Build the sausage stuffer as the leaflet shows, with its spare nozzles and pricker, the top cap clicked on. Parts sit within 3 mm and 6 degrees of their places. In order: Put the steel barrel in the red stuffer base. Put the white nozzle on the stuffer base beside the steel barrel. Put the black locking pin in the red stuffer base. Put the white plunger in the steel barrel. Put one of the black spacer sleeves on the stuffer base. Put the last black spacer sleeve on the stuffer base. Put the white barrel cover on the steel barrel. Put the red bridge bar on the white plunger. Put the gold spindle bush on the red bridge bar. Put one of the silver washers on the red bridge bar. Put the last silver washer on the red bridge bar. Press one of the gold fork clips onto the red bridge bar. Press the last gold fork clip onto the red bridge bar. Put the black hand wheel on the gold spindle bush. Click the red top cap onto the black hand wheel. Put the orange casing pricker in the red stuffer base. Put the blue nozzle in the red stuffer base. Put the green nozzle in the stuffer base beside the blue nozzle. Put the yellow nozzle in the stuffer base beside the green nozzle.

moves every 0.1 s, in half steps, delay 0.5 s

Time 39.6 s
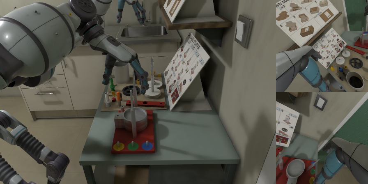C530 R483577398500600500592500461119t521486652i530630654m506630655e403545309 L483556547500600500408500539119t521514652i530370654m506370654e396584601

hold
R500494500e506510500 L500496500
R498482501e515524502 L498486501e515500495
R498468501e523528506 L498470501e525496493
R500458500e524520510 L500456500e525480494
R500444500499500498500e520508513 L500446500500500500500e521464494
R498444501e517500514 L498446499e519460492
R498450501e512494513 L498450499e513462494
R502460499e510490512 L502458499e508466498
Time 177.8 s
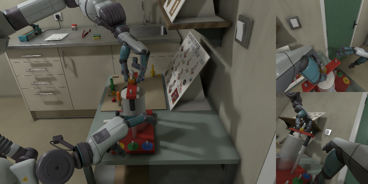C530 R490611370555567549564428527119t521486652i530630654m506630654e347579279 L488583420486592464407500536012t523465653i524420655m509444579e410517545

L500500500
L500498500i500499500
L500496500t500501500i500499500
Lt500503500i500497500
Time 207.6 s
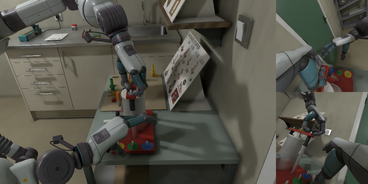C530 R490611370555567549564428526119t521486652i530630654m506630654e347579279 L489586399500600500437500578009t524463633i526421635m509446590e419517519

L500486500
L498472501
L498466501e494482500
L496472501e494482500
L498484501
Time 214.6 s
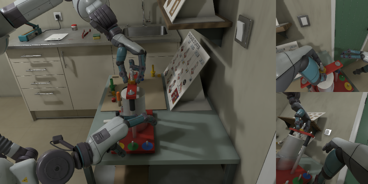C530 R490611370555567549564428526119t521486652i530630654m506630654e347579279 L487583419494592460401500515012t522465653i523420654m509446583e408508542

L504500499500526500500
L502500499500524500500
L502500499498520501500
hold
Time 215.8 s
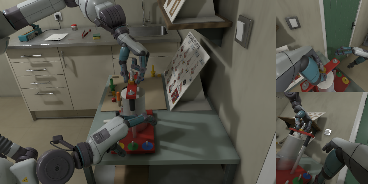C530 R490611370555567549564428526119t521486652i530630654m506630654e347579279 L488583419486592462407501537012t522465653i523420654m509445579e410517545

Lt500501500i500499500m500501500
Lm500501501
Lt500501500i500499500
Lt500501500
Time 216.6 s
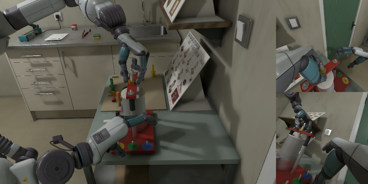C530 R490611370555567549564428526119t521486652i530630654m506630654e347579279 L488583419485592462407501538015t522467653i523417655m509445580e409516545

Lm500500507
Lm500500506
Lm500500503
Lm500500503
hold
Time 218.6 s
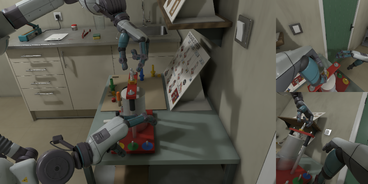C530 R490611370555567549564428526119t521486652i530630654m506630654e347579279 L488568423485592465409502542017t522468652i523417654m509446592e406512548

L489498518503524495500
L486508523505526494500
L484518530505530494500i499500500
L480530539505534494500
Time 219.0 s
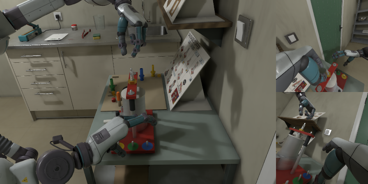C530 R490611370555567549564428526119t521486652i530630654m506630654e347579279 L486558427481594473421502562014t522466653i523419654m508446592e407516549

L477540549504538493500e494540529
L472550552503540491500
L470556555503540491500
L471564557502538493500
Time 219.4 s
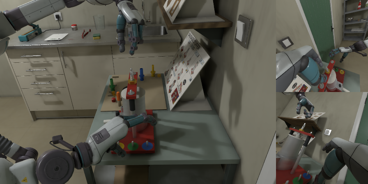C530 R490611370555567549564428526119t521486652i530630654m506630654e347579279 L484558431481596479434504575019t521469653i523415654m508446593e407521552

L473566556502538493500e488546531
L473568556502540491500
L474562552502540491500
L475558549500540492500
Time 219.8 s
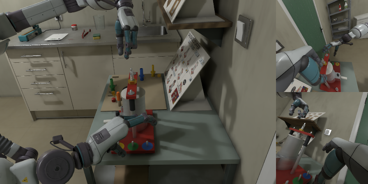C530 R490611370555567549564428526119t521486652i530630654m506630654e347579279 L479567442483598486456505590019t521470653i522415654m508446593e405530559

L476556547500540492500
L476556547500540492500e489536518
L476554545498538492500e487528519
L478552544498538492500
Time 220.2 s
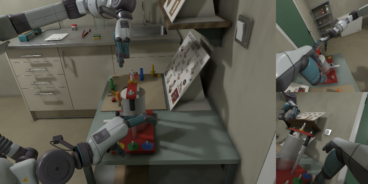C530 R490611370555567549564428526119t521486652i530630654m506630654e347579279 L473580453487599491483506598019t521470653i522415654m508446593e402540565

L478550546498540492500
L478552546496540493500
L476552547496540493500
L475554549496538493500e486524515
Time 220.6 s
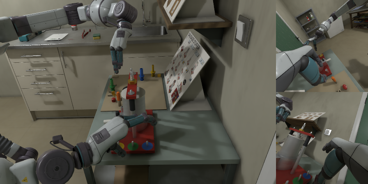C530 R490611370555567549564428526119t521486652i530630654m506630654e347580278 L468592463491599494511507599019t521470653i522415654m508446593e400548569

L474556554496538493500e486522515
L474556554494538493500e484526515
L476560551494536495500e487526512
L480558546494532495500
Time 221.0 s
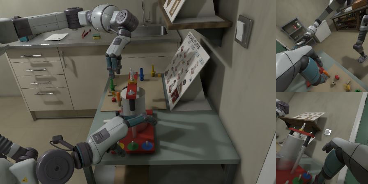C530 R490611370555567549564428526119t521486652i530630654m506630654e347580278 L464602472496600492538509592019t521470653i522415654m508446593e397555572

L488554529498522499500
L493542512500510500500
L498524501502504499500
L500508500
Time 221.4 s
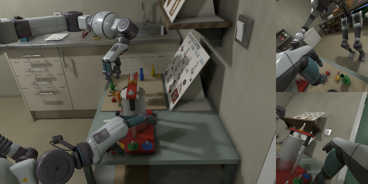C530 R490611370555567549564428526119t521486652i530630654m506630654e347579279 L458614483499599488562510578019t521470653i522415654m508446593e394560576

hold
hold
hold
L499526496497500497500
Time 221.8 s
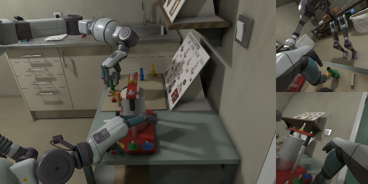C530 R490611370555567549564428526119t521486652i530630654m506630654e347579278 L456624488498599486572511569019t521470653i522415654m508446593e393564577

L496548493494502493500e493518504
L496550495
L499530498499500496500
L499514498
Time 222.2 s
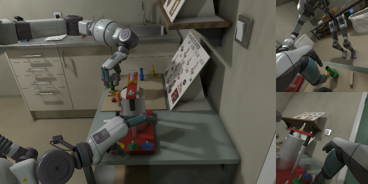C530 R490611370555567549564428526119t521486652i530630654m506630654e347579279 L456624488499599487572510568019t521470653i522415654m508446593e393564576

hold
L500500500
hold
hold
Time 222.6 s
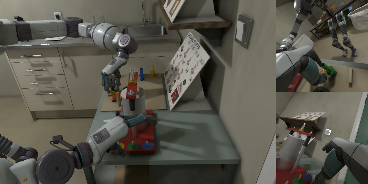C530 R490611370555567549564428527119t521486652i530630654m506630654e347579279 L456632487502599484573509567019t521470653i522415654m508446593e392567577

hold
Lt500496500i500502500
Lt501492500i501506501
Lt500489500i501509501
Lt500488500i501511500
Lt500495500i501507500
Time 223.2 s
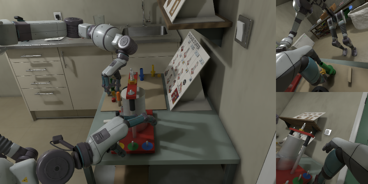C530 R490611370555567549564428526119t521486652i530630654m506630654e347579279 L456633487502599484573509568019t521470653i522415654m508446593e392568577

Li500503500
Lt501497498i501506498m500500499
Lt501492497i502510497m500500496
Lt501489496i502512496
Lt501488497m500500496
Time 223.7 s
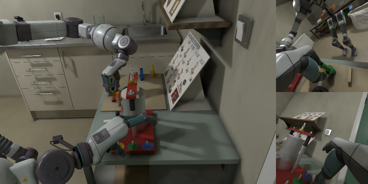C530 R490611370555567549564428526119t521486652i530630654m506630654e347579279 L456633487502599484573509568004t521459654i523423656m508446593e392568577

Lm500500496
Lt501489497m500500496
Lm500500496
Lm500500496
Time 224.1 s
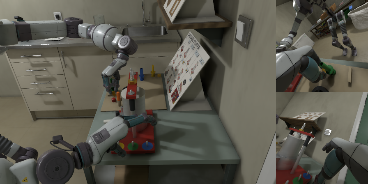C530 R490611370555567549564428526119t521486652i530630654m506630654e347579279 L456633487502599484573509568003t521459653i524425655m508446590e392568577

hold
Lm500500496
hold
Lm500499497
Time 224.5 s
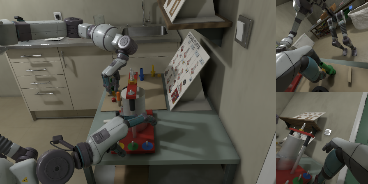C530 R490611370555567549564428526119t521486652i530630654m506630654e347579279 L456633487502599484573509568003t521459653i524426655m508446585e392568577

hold
L500500500500498500500
L502500499500492500500
L504500501500488500500
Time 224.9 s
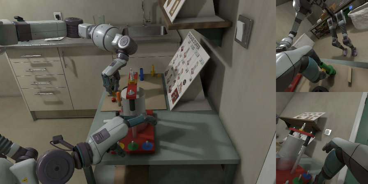C530 R490611370555567549564428526119t521486652i530630654m506630654e347579279 L456633487502599484573509568003t521459653i524426655m508446581e392568577

L504500501500486500500
L502500501500486500500
L502500501500488500500
L504500501500488500500
L506500498498486501500
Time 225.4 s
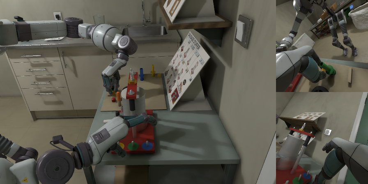C530 R490611370555567549564428526119t521486652i530630654m506630654e347579279 L456633487503599484571509570003t521459653i524426655m508445579e391568578

L504500499498486501500
L504500501500486500500e492492509
L504500501500488500500
L504500501499488498500
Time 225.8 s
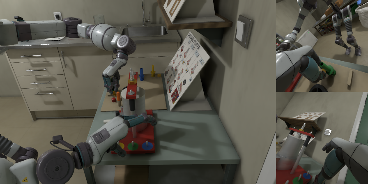C530 R490611370555567549564428526119t521486652i530630654m506630654e347579279 L457633487504599485564509576003t521459653i524426655m508445579e389568579

L502500499500486500500
L504500501500486500500
L504500501500488500500
L504500501499488498500
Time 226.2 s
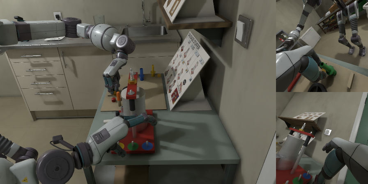C530 R490611370555567549564428526119t521486652i530630654m506630654e347579279 L458633487505599485556509582003t521459653i524426655m508445579e387567581

L504500499499486498500
L504500499500486500500
L504500501500486500500
L504500501500486500500t502489497m500499499
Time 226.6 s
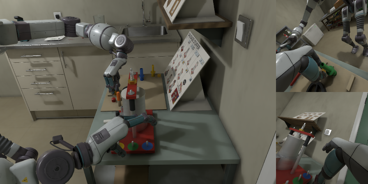C530 R490611370555567549564428526119t521486652i530630654m506630654e347579279 L459633487506599486548510587003t521459653i524426655m508445579e386567583

L502500499498488501500
L502500499498488501500
L502500499500488500500e490492509
L502500499500486500500
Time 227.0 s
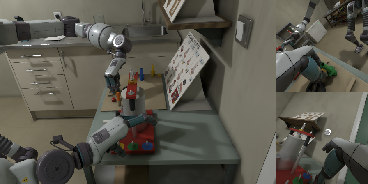C530 R490611370555567549564428526119t521486652i530630654m506630654e347579279 L459633487508599487540509591003t521459653i524426655m508445579e384567584

L499500498500486500500
L500500500500486500500
L499500498499488498500
L499500498499488498500
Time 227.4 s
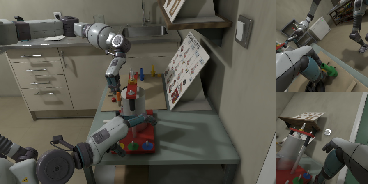C530 R490611370555567549564428526119t521486652i530630654m506630654e347579279 L460633487509599487531510594004t521459653i524426655m508444579e382567586

L500500500500490500500
hold
L500500500
hold
